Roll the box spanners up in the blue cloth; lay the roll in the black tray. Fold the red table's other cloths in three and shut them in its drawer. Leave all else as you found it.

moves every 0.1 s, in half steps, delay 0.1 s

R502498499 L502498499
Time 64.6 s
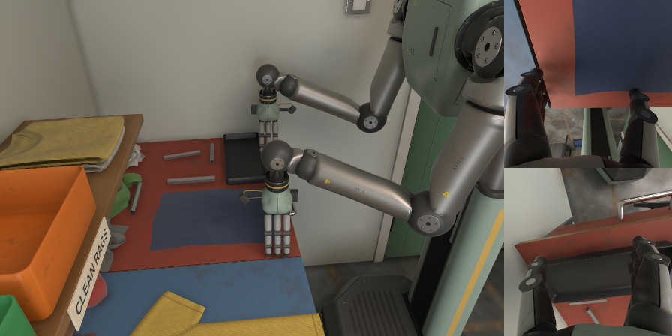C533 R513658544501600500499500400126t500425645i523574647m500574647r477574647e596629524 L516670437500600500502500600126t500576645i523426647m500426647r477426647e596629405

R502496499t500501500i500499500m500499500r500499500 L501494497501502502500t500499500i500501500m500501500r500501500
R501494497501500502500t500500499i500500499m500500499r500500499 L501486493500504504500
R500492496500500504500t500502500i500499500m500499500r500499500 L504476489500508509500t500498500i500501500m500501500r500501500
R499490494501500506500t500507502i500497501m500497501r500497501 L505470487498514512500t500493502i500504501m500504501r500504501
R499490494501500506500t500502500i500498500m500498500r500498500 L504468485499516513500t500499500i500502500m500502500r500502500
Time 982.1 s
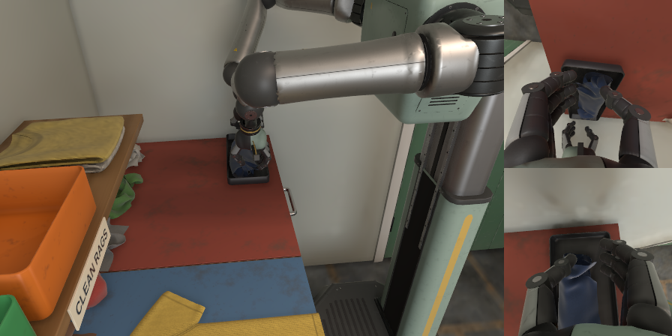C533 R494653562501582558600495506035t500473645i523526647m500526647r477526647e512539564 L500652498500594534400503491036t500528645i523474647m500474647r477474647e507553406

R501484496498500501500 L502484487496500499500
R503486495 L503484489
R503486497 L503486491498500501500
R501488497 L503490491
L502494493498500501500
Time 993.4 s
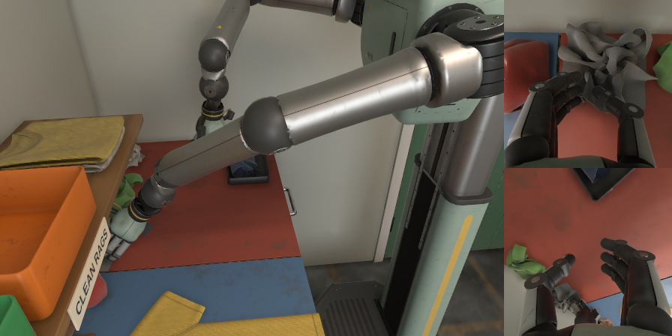C533 R468640483486599508585516450039t500471645i523527647m500527647r477528647e501532537 L407669423431573501502500600013t500514643i523484646m500484646r477484646e510569394

L503498497t500498500i500501500m500501500r500501500
Lt500502501i500500501m500500501r500500501
Lt500501500i500500501m500501499r500500501
Lt500495498i500503499m500504499r500503499
Lt500501501i500502500m500501500r500502500
Lt500498501i500504500m500504501r500504500
Lt500498500i500503500m500501500r500503500
Lt500490496i500507498m500506498r500507498
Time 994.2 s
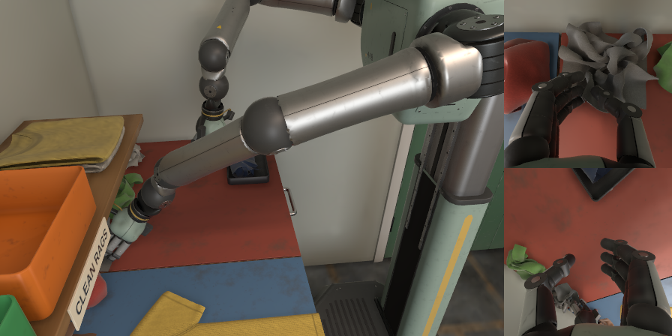C533 R468640483486599508585516450039t500471645i523527647m500527647r477528647e501532537 L407669423431573501502500600010t500514644i523486647m500486646r477486647e510569394

Lt500484493i500509497m500508497r500509497
Li500508497r500508497
Lm500507498
L502498499i500503499r500503499
Lt500491496m500510497r500502500
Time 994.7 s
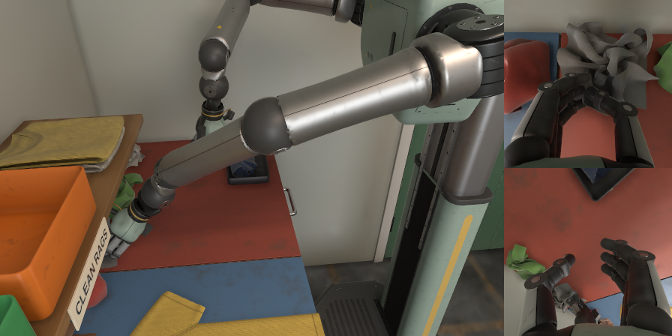C533 R468640483486599508585516450039t500471645i523527647m500527647r477528647e501532537 L407669423431573501502500600000t500505641i523496644m500488646r477496644e510569394

L504498499i500502500r500502500
hold
Lt500491496m500511496r500502499
Li500501500
Li500501500m500512496
hold
Li500501500r500501500
Lt500491495
Lr500502500
L509492503i500501500
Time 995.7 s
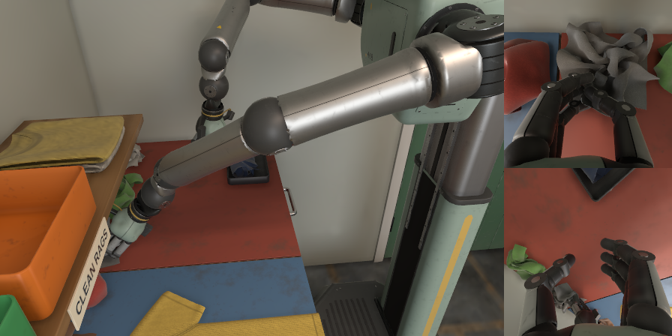C533 R468640483486599508585516450039t500471645i523527647m500527647r477528647e501532537 L406669423431573501502500600000t500504642i523499643m500487647r477499643e511569394

L516488505
L521486508501500502500m500513496
L525484513501500504500t500490495
L528480514499500504500
L530480513499500504500
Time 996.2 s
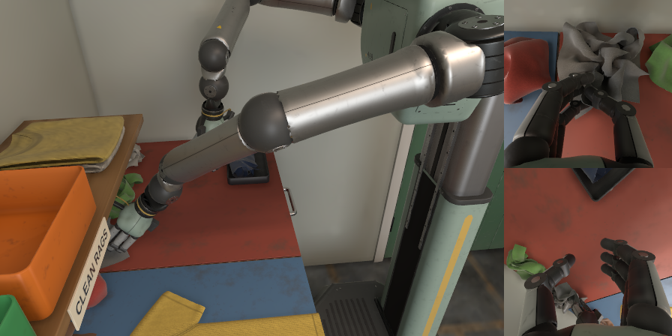C533 R468640483486599508585516450039t500471645i523527647m500527647r477528647e501532538 L412665426430571501502500600000t500503642i523500643m500487648r477500643e510564388

L530478513499500504500i500501500
L530478515502500506500m500514495r500501500
L528476516502502506500e503494476
L528476514500504506500t500490495e505500471
L527476512500506506500e505496475
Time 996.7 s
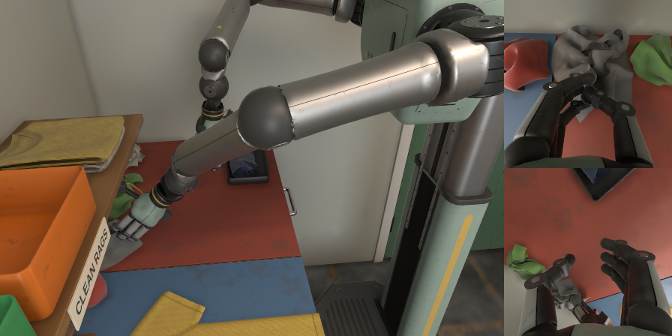C533 R468640483486599508585516450039t500471645i523527647m500527647r477528647e501532538 L418660430427568502502500600000t500503642i523501643m500487648r477501643e510560383

L527476512500506506500e503490478
L527474512500506506500e500486487
L526476515499506504500e499486492
L523476513501504504500
L523480511502504506500
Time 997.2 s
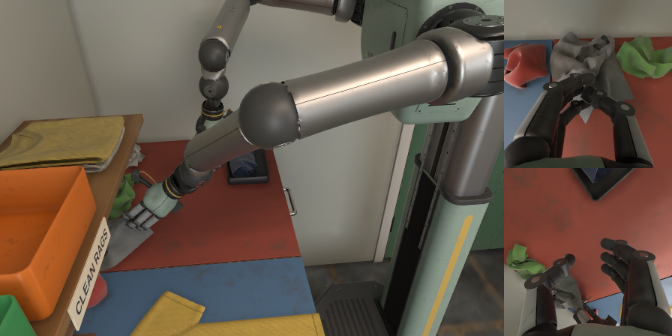C533 R468640483486599508585516450039t500471645i523527647m500527647r477528647e501532537 L425654433424564506508500600000t500503642i523501643m500487648r477501643e510557377

L520482508
L515486508499502503500
L510490505
hold
hold
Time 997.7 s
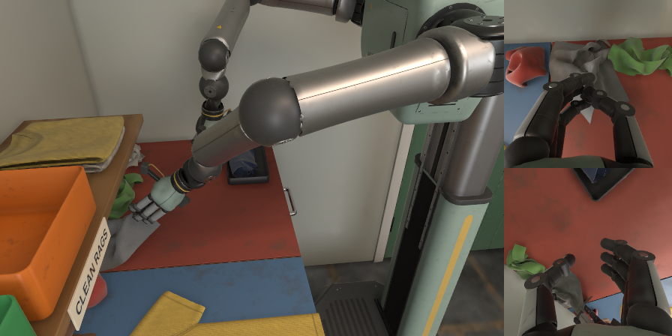C533 R468640483486599508585516450039t500471645i523527647m500527647r477528647e501532537 L428650435422562507510500600000t500503642i523501643m500486648r477501643e510554375

hold
hold
L502498499
hold
L500500500
hold
L502498499
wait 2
B498500500
B491500500
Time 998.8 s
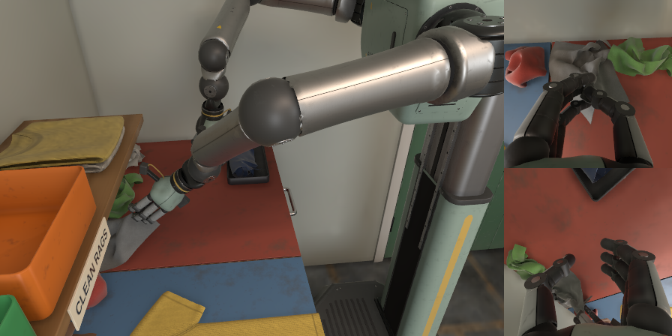C533 R468640483486599508585516450039t500471645i523527647m500527647r477528647e501532537 L428650435422562507510500600000t500503642i523501643m500486648r477501643e511554375

B480500500
L509494501501500502500 B468500500
B457500500
B449500501
L504496499 B442500501
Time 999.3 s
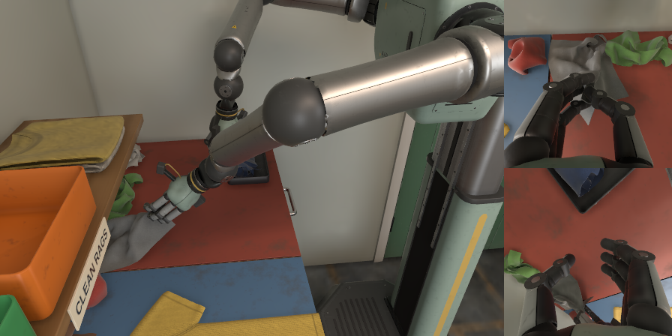C533 R480640484486599508585516450039t500471645i523527647m500527647r477528647e513532539 L441650436422562507509500600000t500503642i523501643m500486648r477501643e523554375

B437500500
B435500500
B434500501
B436500501
B440500500
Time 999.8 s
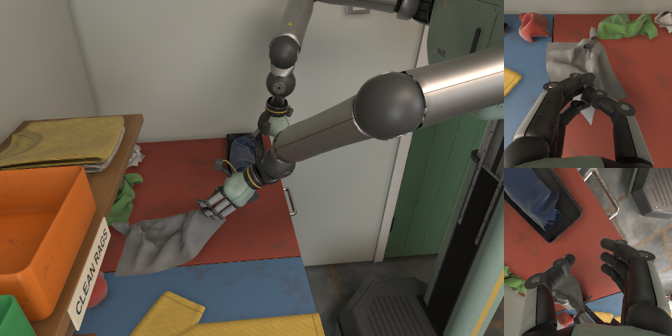C533 R515640487486599508585516451039t500471645i523527647m500527647r477528647e547532541 L475650438422562507509500600000t500503642i523501643m500486648r477501643e557554378

B445500500
B452500500
B461500500
B471500500
B482500500
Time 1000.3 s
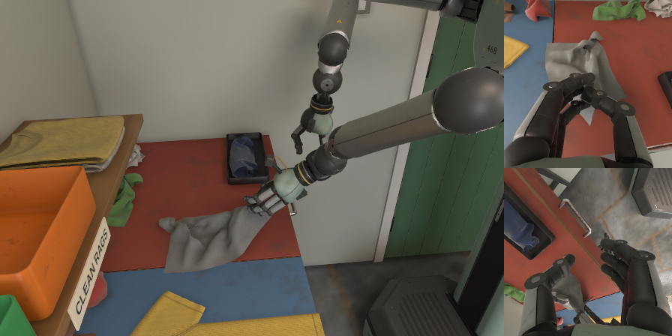C533 R545640489486599508585516451039t500471645i523527647m500527647r477528647e578532543 L505650441421562507509500600000t500503642i523501643m500486648r477501643e588554381

hold
hold
hold
hold
hold
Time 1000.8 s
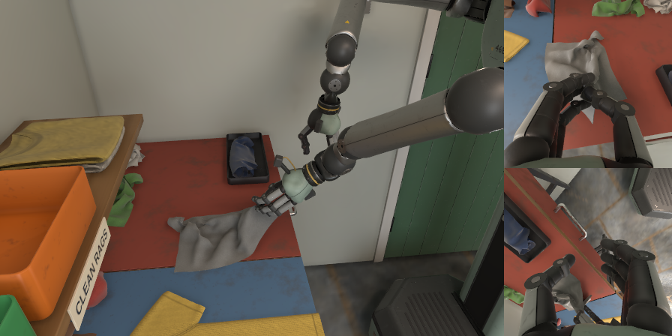C533 R546641489487599508585516451039t500471645i523527647m500527647r477528647e579532543 L507651441422562507509500600000t500503642i523501643m500486648r477501643e590555381

hold
hold
hold
L500498500
R500500500499504503500 L502492499
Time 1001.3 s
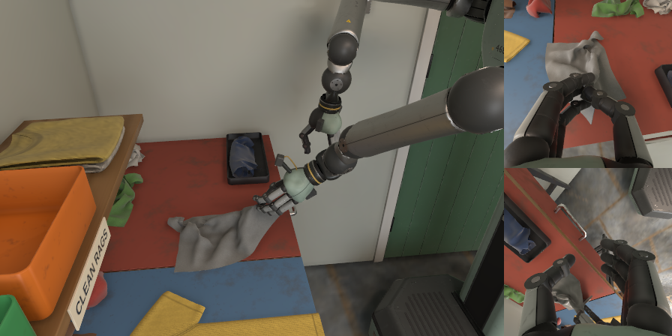C533 R547640489486599508585516451039t500471645i523527647m500527647r477528647e580532544 L507650441422562507509500600000t500503642i523501643m500486648r477501643e590554381

R500502500497510503500 L501484497501500502500
R500504500494514506500 L501478497501502504500
R498506501492520509500i500501500m500501500 L500474500502504506500
R497508503490522509500 L499472498500504506500
R496510501489524510500 L499470498500502506500
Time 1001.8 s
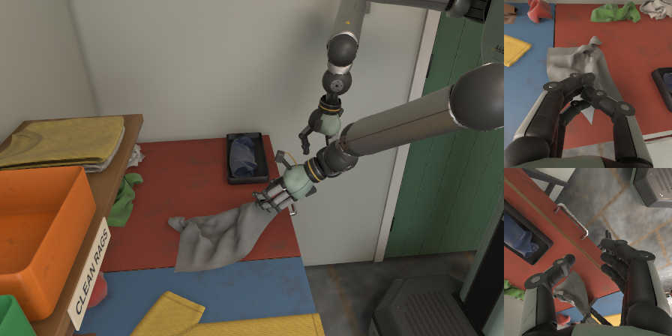C533 R546641489483598506579517441039t500471645i523528647m500527647r477528647e580534546 L507646441420560509511500599000t500503642i523501643m500486648r477501643e590552379

R496510501489524510500 L499468498502502506500
R496508501491524511500t500499500r500501500 L499470498502502506500
R497510499491524511500 L499470496502504506500
R497510499490524509500 L497468497500504506500
R496510501489524510500 L499468498500502506500
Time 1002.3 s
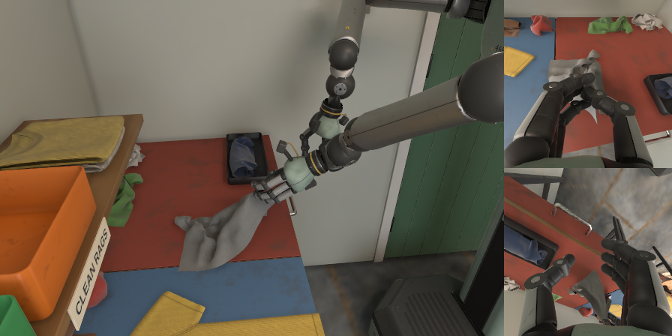C533 R544644489474597501562518423040t500470645i523528647m500528647r477528647e581538550 L506638440417555511513499599000t500503642i523501643m500487648r477501643e591547376

R496510501489524510500 L499468498502502506500
R496510501490524509500 L499468498501504504500
R496508501491524511500i500501500m500501500e501512502 L499470498501504504500
R498510501491524511500e499512503 L497468497502502506500
R496510501489524510500 L499468496500502506500
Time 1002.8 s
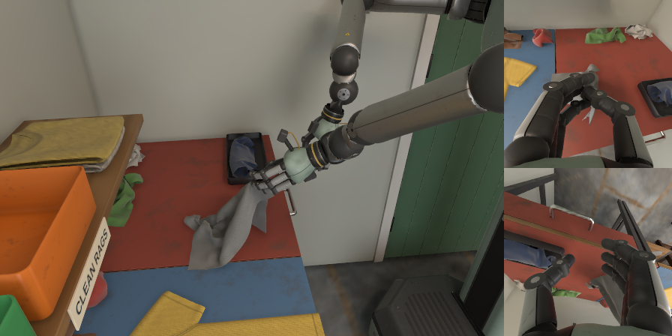C533 R542647490465594499541515410040t500470645i523528647m500528647r477529647e582542553 L505630440415551514516499599000t500503642i523501643m500487648r477501643e592542373

R496510501489524510500 L499468498500504506500
R496510501490524509500 L499470498502504506500
R496510499491524511500 L497468497502502506500
R496510499491522511500t500499500r500501500 L499470498502502506500
R497508499490522509500 L499468498502504506500
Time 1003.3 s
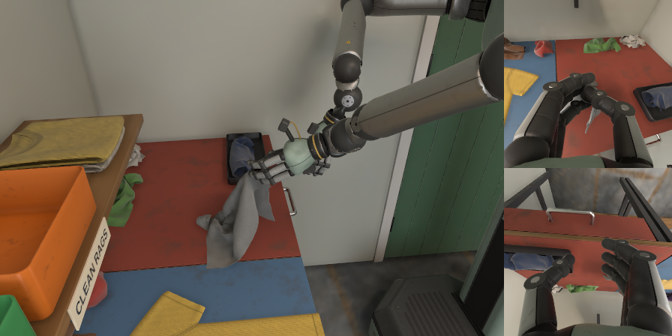C533 R541651490456590499518508402041t500470645i523529647m500529647r477529647e582547554 L504622439413547517518499598000t500503642i523501643m500486648r477501643e593537371

R496508501489524510500 L499468498500504506500
R496510501489524512500e498518494 L499468498500502506500
R496512501491524511500 L499468498502502506500
R496508499490524509500 L499470496502504506500
R497508497490524509500i500501500m500501500 L497466497502504506500
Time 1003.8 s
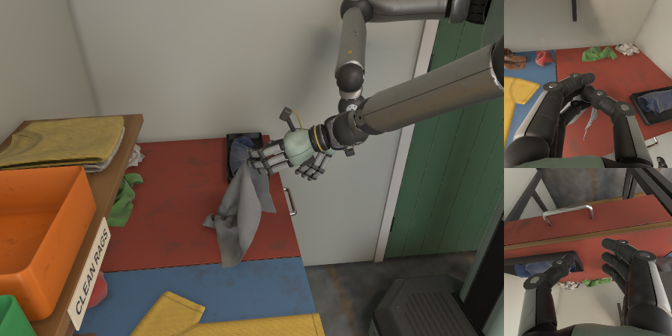C533 R539654490447585502496500400042t500469645i523529647m500529647r477529647e582552553 L503614439411542519521499598000t500503642i523501643m500486648r477501643e594534368

R497510499490524509500t500499500 L499470498502502506500
R496510501490524509500 L499468498500502506500
R496510501489524512500 L499468498500504506500
R496510499489524512500r500501500 L497468499502504506500
R496510499490524509500 L499470498502502506500
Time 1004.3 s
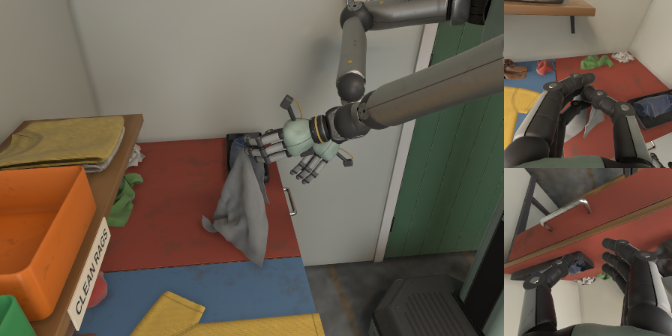C533 R537657490441580507474488404043t500469645i523530647m500530647r477529647e582559551 L502605438410537523524499597000t500503642i523501643m500486648r477501643e596529366

R496510499490524509500e498520480 L499468498500502506500
R498510501491524511500 L499472498500502506500
R498508501492520509500 L499476498501502504500
R498506501494516506500 L499478498501502504500
R498502501496512506500 L500480500
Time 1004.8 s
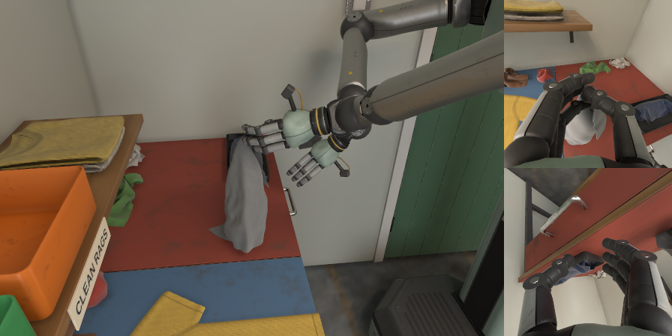C533 R535660490436575514454476414043t500469645i523530647m500530647r477530647e583566546 L501598438409532525526500597000t500503642i523501643m500486648r477501643e598526364

R500502500 L503488501501502502500
hold
hold
hold
hold
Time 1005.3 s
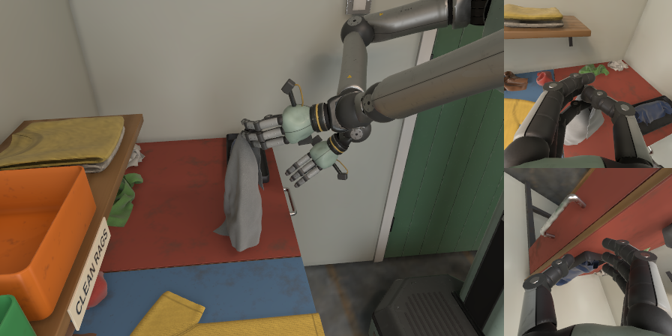C533 R535660490435574515451474417043t500469645i523530647m500530647r477530647e583567546 L500596438408531526527500596000t500503642i523501643m500486648r477501643e598525363

Re513524513
Re528552529
Re539566536
Re542566533 L503498501
Re543562528
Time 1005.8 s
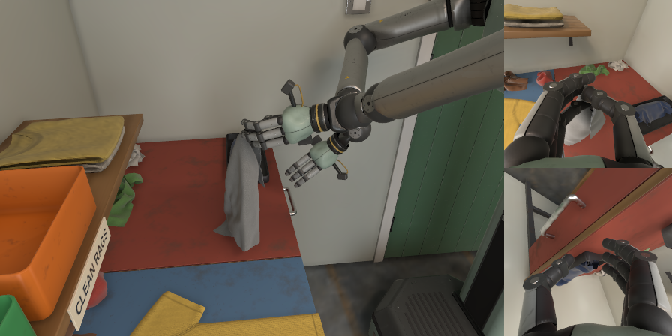C533 R535661490435575515451474417043t500469645i523530647m500530647r477530647e588577551 L500596438408531526527500596000t500503642i523501643m500486648r477501643e598525363

R502496499e543558524
R502496499e543552522
Re542544518
Re539538517
R502496499e536534514
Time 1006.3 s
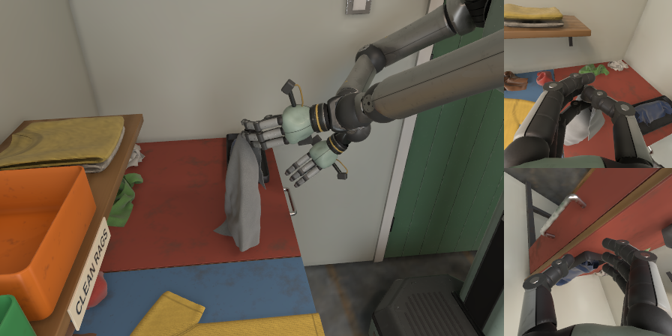C533 R535661490436575515451475417043t500469645i523530647m500530647r477530647e603595558 L500596438408531526527500596000t500503642i523501643m500486648r477501643e598525363

Re533530512
Re531526511
R503498501e526520508
R503498501501500502500e523518507
Re523518505
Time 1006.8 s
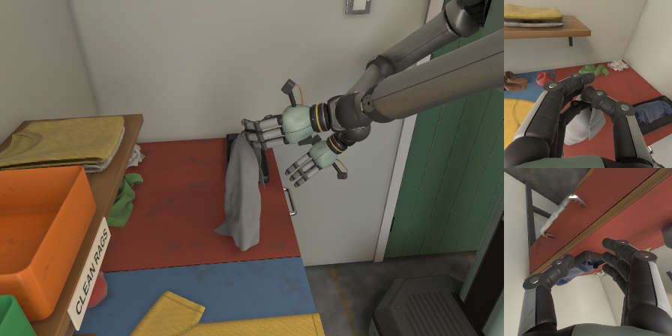C533 R535661490436575515451474417043t500469645i523530647m500530647r477530647e611602560 L500596438408531526527500596000t500503642i523501643m500486648r477501643e598525363

R502498499e521518501
Re518516498
Re518516496
Re516516493
Re515518489
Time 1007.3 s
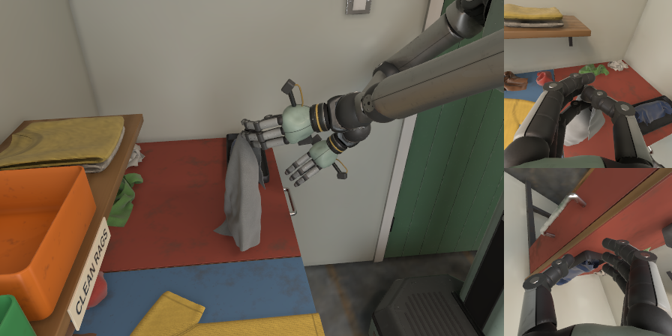C533 R535660490435575515451474417043t500469645i523530647m500530647r477530647e618608559 L500596438408531526527500596000t500503642i523501643m500486648r477501643e598525363

R502498499e513516487
Re508510491
hold
R503498501501500502500
hold
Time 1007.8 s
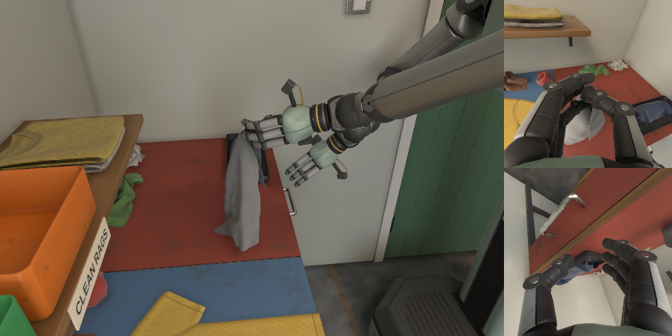C533 R535660490435575515451474417043t500469645i523530647m500530647r477530647e620610558 L500596438408531526527500596000t500503642i523501643m500486648r477501643e598526363

hold
hold
hold
R505504503496502501500i500501500m500501500
R508510506493504504500t500499500
R511514509487508506500r500501500
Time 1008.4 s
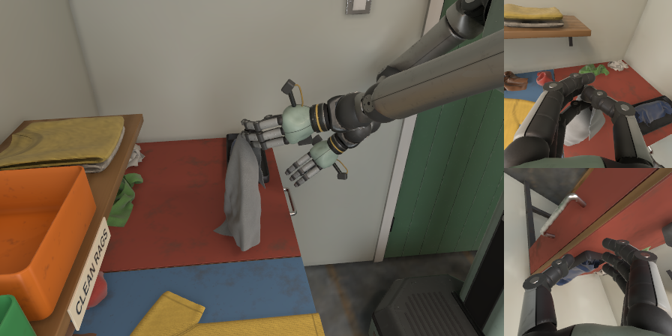C533 R535661490435574514451472418044t500469645i523530647m500530647r477530647e620610559 L500596438408531526527500596000t500503642i523501643m500486648r477501643e598526363

R512514511482510508500
R515518514480510509500t500499500i500501500m500501500
R517520513480512509500
R517522513480512509500t500499500r500501500e528510510
R515522514480512509500e531510511
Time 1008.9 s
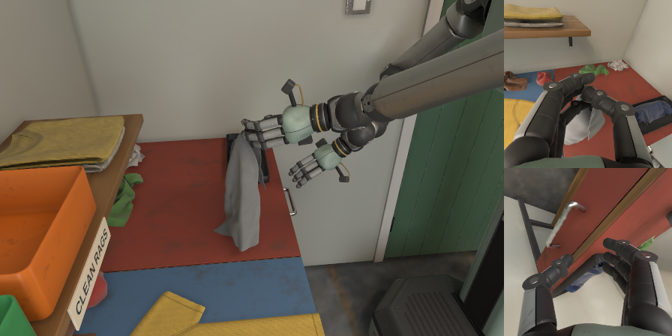C533 R538666494430571509446455429046t500468645i523531647m500531647r477531647e624609564 L501596438408531526527500596000t500503642i523501643m500486648r477501643e598526363

R518522515480512509500t500498500i500501500m500501500r500501500
R517522513478512509500t500499500
R515524514478512509500t500498500i500501500m500502500r500501500
R515524514480512511500
R513524513480512509500
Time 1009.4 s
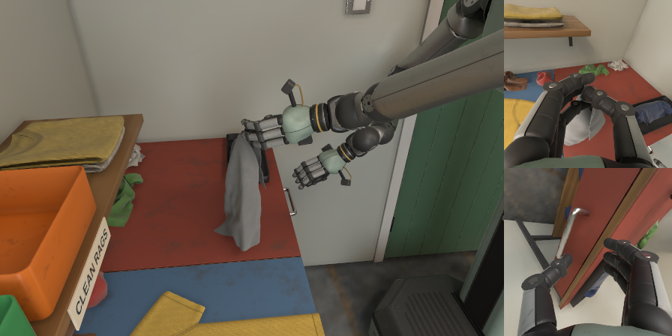C533 R542673497425567503443438446048t500466645i523532647m500532647r477532647e632611567 L500596438408531526527500596000t500503642i523501643m500486648r477501643e598526363

R508526512480510509500
R506528513478510509500
R504532511477510507500
R502532512477510507500
R499532511477510507500
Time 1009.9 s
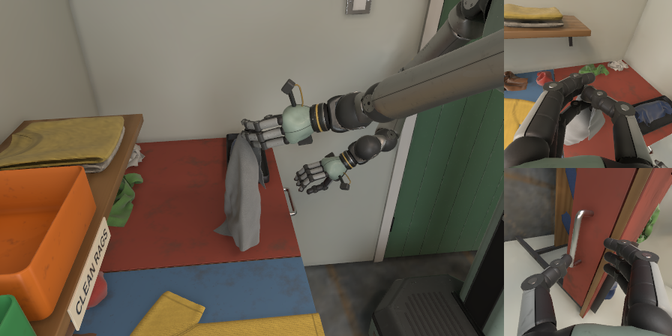C533 R543681501421561498443425466050t500466645i523532647m500533647r477532647e639614567 L501596438408531526527500596000t500503642i523501643m500486648r477501643e598526363

R500534513479512507500
R497532511479512507500
R501530510479510507500
R499526509479508507500
R501522508485506505500
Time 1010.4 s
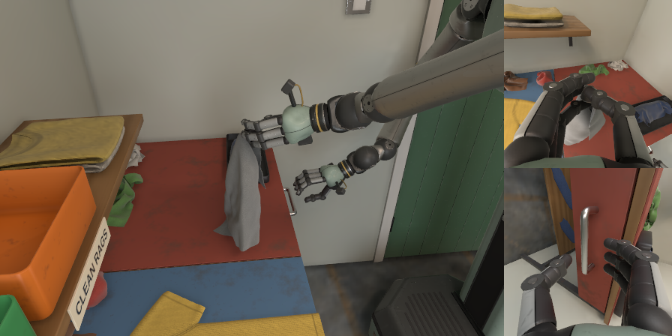C533 R542690504417555494446417488050t500466645i523532647m500533647r477532647e644617564 L500596438408531526527500596000t500503642i523501643m500486648r477501643e598526363

R502516506490506503500
R501508504494504502500
hold
hold
hold
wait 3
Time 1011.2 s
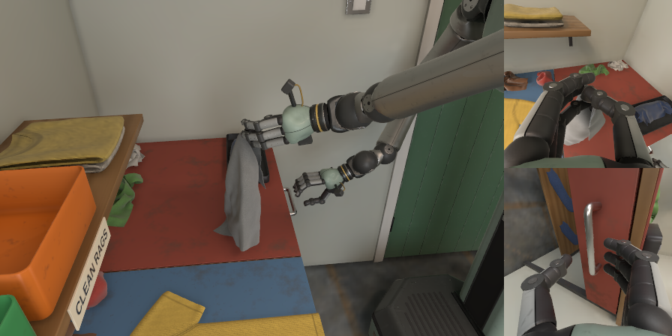C533 R542693505415553493447415496050t500466645i523532647m500533647r477532647e646618563 L500596438408531526527500596000t500503642i523501643m500486648r477501643e598526363

R500498500
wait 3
R496500499t500501500m500499500
R491502499t500502500i500498500m500498500r500498500
R487504498t500503499m500498499
R484506497t500508498i500495499m500496499r500496499
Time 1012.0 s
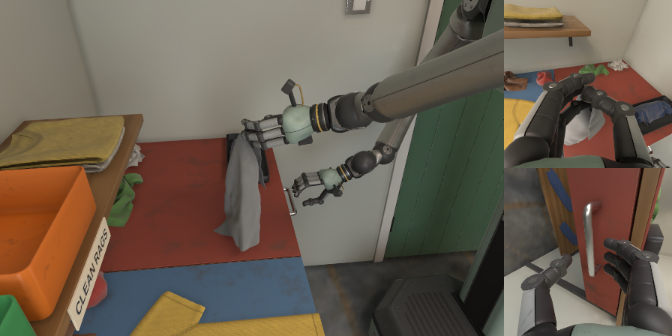C533 R541694505415553493447415496049t500466645i523532647m500532647r477532647e645619562 L501596438408531526527500596000t500503642i523501643m500486648r477501643e598526363

R482506495t500503500i500497500m500497500r500497500e479500488
R482508495t500505499i500497499m500497499
R482508495t500500501i500499500m500499500
R482508495t500503500i500497500m500497500r500496500
R482506497t500503500i500498500m500499501r500498500
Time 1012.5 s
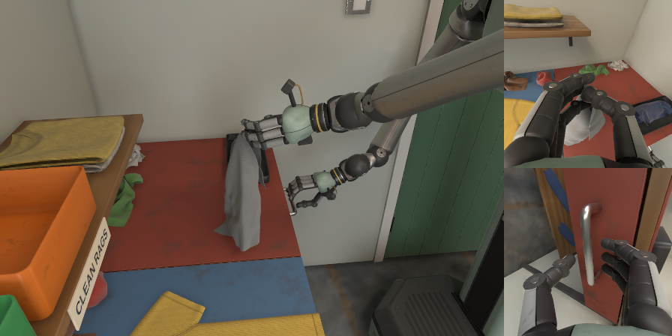C533 R536696504415553493447415496039t500471644i523528646m500528646r477529647e641619559 L500596438408531526527500596000t500503642i523501643m500486648r477501643e598526363

R484506497t500509498i500495499m500496500r500495499
R487506498t500502500i500498500m500498500r500498500
R489504497t500501500i500499500
Rt500507498i500496499m500495499r500496499
R500498500t500499500i500501500m500499500r500500501
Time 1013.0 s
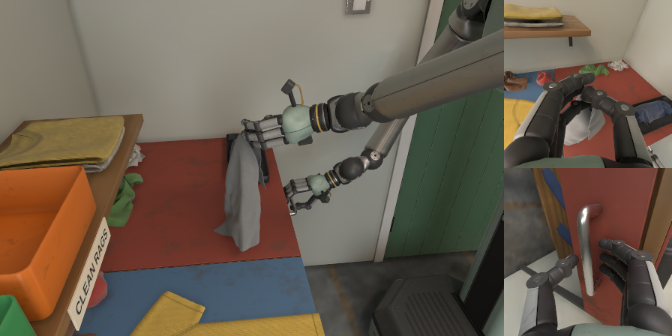C533 R531698503415553493447415496032t500476644i523524646m500525646r477525646e638620555 L500596438408531526527500596000t500503642i523501643m500486648r477501643e598526363

Rt500498501i500500501m500499500r500500501
Rr500501501
Rt500498501r500499499
Ri500499500m500499501r500499500
Rt500501501i500498500r500497500
Rt500502500m500499500r500499500
Rt500509498i500494499m500496499r500495499
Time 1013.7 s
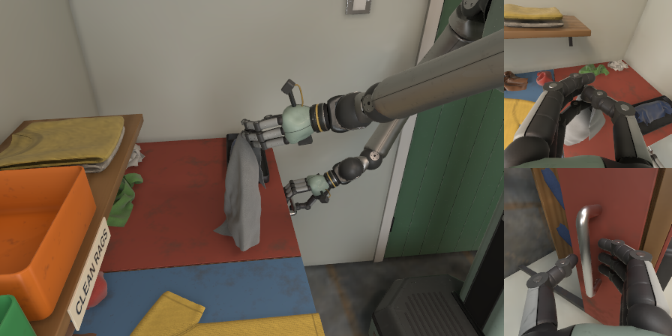C533 R531698503415553493447415496029t500476645i523523647m500523647r477522647e638620555 L500596438408531526527500596000t500503642i523501643m500486648r477501643e598526363

Rt500502500i500499500m500498500r500499500
Rt500507498i500496499m500495499r500496499
Rt500499501i500499500m500499500r500499500
Rt500502501i500496500m500496500r500497500
Rt500502500i500499500m500499500r500499500
Rt500511496i500494498m500494498r500494498
Rt500501500i500498500m500498500r500498500
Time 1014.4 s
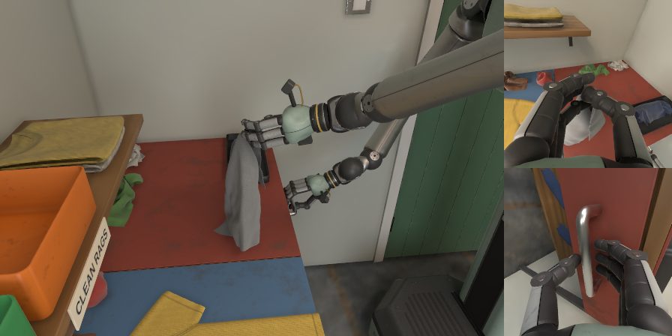C533 R531698503415553493447415496019t500481645i523518646m500518646r477518646e638620555 L500596438408531526527500596000t500503642i523501643m500486648r477501643e598526363

Rt500505499i500497500m500498500r500498500
Rt500510497i500495499m500495499r500495499
Rt500499502i500499501m500499501r500499501
Rt500498501i500501500m500501500r500501500
R500496500t500502499i500499500m500499500r500501500
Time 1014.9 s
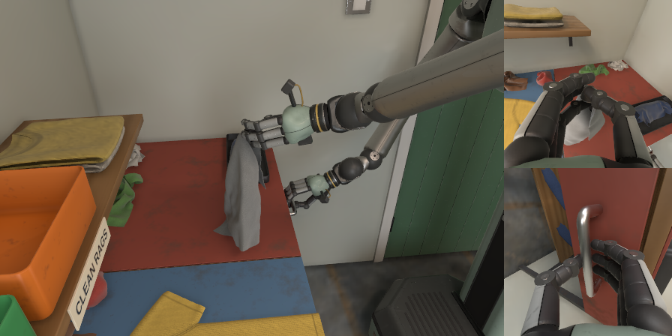C533 R531698503415553493447415496008t500488644i523513646m500514646r477514646e638620555 L500596438408531526527500596000t500503642i523501643m500486648r477501643e598526363

Rt500510495i500494498m500494498r500494498
Rt500518492i500490497m500490497r500490497
Rt500521489i500488496m500489496r500488496
Ri500492497
R500490500501500502500t500518490i500494497m500493497r500493497
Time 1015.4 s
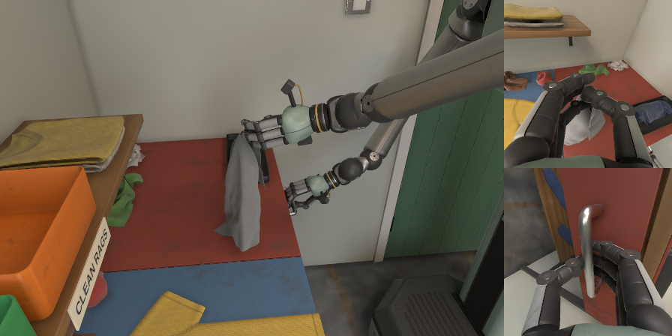C533 R531699503416553493447415496000t500493642i523505643m500507644r477507644e638620555 L500596438409531526527500596000t500503642i523501643m500486648r477501643e598526363

Ri500495498r500494498
R502490499m500493497
Rt500518490
hold
Rm500493498
hold
Rr500495498
Rt500519489i500495498m500493497
hold
Rr500495498
Rt500520489
hold
R504492501
R509492501m500492497
R513492500r500494498
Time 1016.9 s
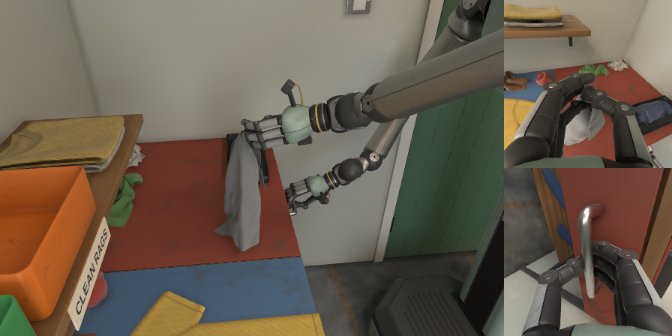C533 R531699503415553493448415496000t500493642i523504643m500506644r477505644e638620554 L500596438409531526527500596000t500503642i523501643m500486648r477501643e598525363

R517492501i500495498
R520492502t500521488
R520492502i500494498m500492496
R519492500
R519492500r500493497
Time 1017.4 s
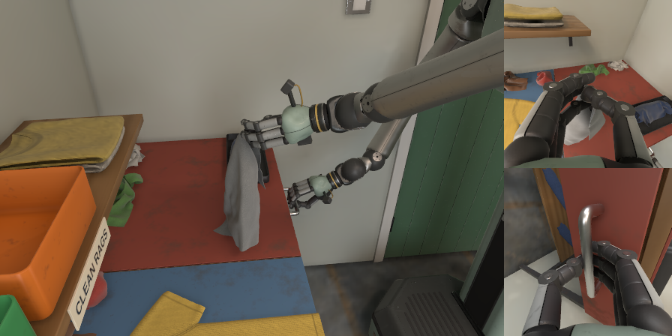C533 R533699503415552493448415495000t500493643i523504644m500505645r477505644e640620555 L500596438408531526527500596000t500503642i523501643m500486648r477501643e598525363

R517492501
R517492501
R519492500
R520492502
R520492502
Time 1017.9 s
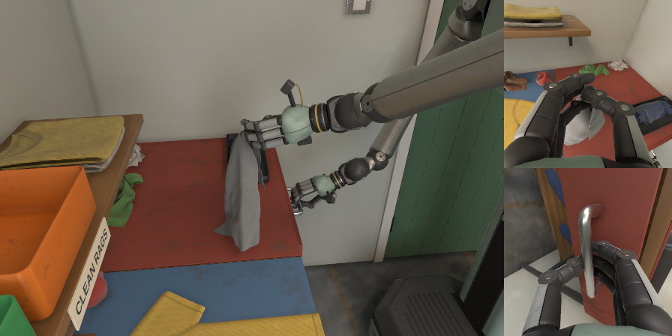C533 R537699504415552493448415496000t500493643i523504644m500505645r477505644e642620557 L500596438409531526527500596000t500503642i523501643m500486648r477501643e598525363

R519492500
R519492500t500522487
R519492500
R517492501
R515492501i500495498
